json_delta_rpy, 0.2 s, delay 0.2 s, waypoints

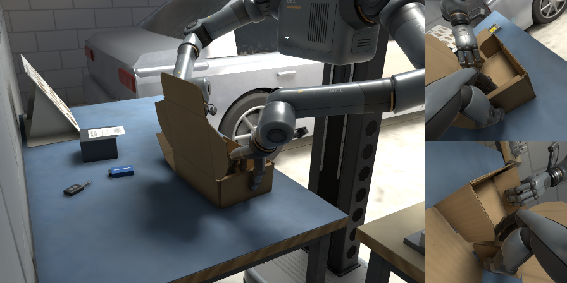R 501 -43 845, 51 -1 -86, -4 100 -4, 45, tips 17 16 123, 26 78 125, 6 77 125, -18 103 121. L 454 164 845, -1 0 -100, -9 100 0, 27, tips 16 -32 123, 26 -71 125, 6 -78 124, -15 -78 121. Base. Camera 975 833 1306, -49 -79 -38, -85 53 -1

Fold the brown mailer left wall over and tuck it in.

{"right": {"position": {"x": -1.3, "y": 0.1, "z": 0.9}, "thumb": {"thumb_x": 0.1, "thumb_y": -0.6, "thumb_z": 0.0}, "index": {"index_x": 0.0, "index_y": -0.3, "index_z": 0.0}, "middle": {"middle_x": 0.0, "middle_y": 0.1, "middle_z": 0.0}, "ring": {"ring_x": 0.0, "ring_y": -4.0, "ring_z": 0.0}}, "left": {"position": {"x": -0.1, "y": 0.5, "z": -0.6}, "rotation": {"roll": -0.2, "pitch": -0.1, "yaw": -0.2}, "grip": 0.27, "thumb": {"thumb_x": 1.0, "thumb_y": 0.0, "thumb_z": 1.0}, "index": {"index_x": -0.1, "index_y": 1.8, "index_z": -0.5}, "middle": {"middle_x": 0.0, "middle_y": -0.7, "middle_z": 0.8}, "ring": {"ring_x": -0.2, "ring_y": 0.2, "ring_z": 0.0}}, "base": {"forward": 0.0, "left": 0.0, "turn_left": 0.1}}
